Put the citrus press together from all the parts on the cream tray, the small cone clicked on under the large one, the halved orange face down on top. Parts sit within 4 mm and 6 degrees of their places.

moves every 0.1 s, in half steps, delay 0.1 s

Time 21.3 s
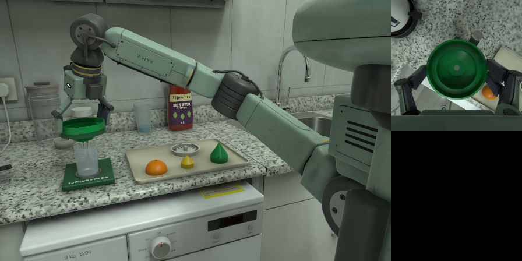C516 R424545421472593522562500579112e524525412

hold
R500502500500500500510
hold
hold
hold
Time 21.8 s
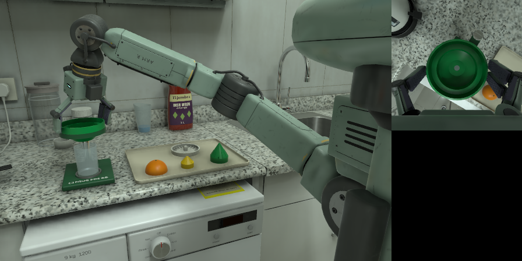C516 R424545421472593522562500579120e524526412

R500498500
R500488500
R503472503
R517454512500504500500
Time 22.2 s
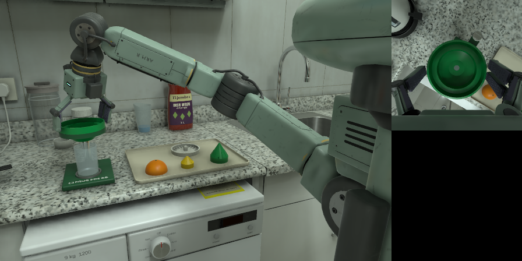C516 R425542421472593522562500579120e523524411

R536446525500510500460
R561466542500514500460e541490518
R581490557500518500460
R588508563500520500460
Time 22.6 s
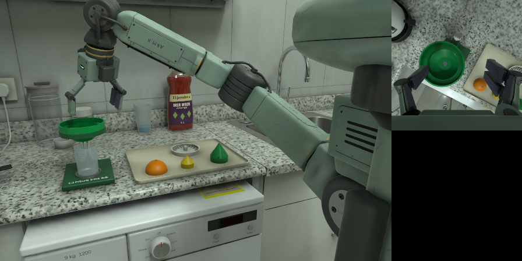C516 R437535430474593525570500572105e532521414

R588512561500520500460
R588524561499520498460
R585536560497520499460
R579546556497520499460
